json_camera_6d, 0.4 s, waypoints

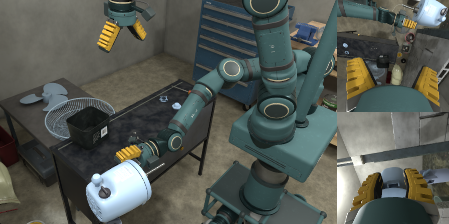R -143 164 849, -75 35 -56, -6 81 59, 45. L -125 -186 783, -6 81 59, -66 41 -63, 87. Camera 1614, 6 -81 -59
{"right": {"position": [-0.143, 0.164, 0.849], "rotation": [-0.658, -0.476, 0.584, -0.062, 0.806, 0.588], "gripper": 0.045}, "left": {"position": [-0.125, -0.186, 0.783], "rotation": [0.750, 0.425, -0.507, -0.659, 0.409, -0.632], "gripper": 0.087}}

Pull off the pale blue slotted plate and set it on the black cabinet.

{"right": {"position": [-0.144, 0.165, 0.849], "rotation": [-0.657, -0.477, 0.584, -0.062, 0.806, 0.588], "gripper": 0.004}, "left": {"position": [-0.125, -0.186, 0.783], "rotation": [0.750, 0.425, -0.507, -0.659, 0.409, -0.632], "gripper": 0.087}}
